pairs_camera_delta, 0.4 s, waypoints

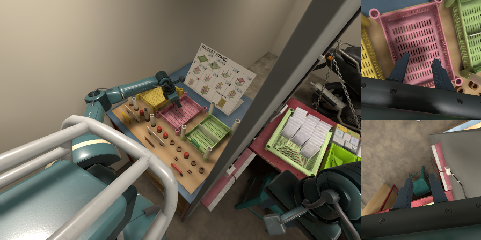R 210 208 388, -6 58 81, -59 -68 44, 32. L -11 -102 990, 35 44 83, 29 79 -54, 44. Base. Camera 897, 5 -58 -82

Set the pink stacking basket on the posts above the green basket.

R: position x=+0 y=+0 z=+0 | L: position x=-6 y=-35 z=+91 rotation rx=+1.3 ry=-14.6 rz=-23.5 | base forward=+0 left=+0 turn_left=+0.0
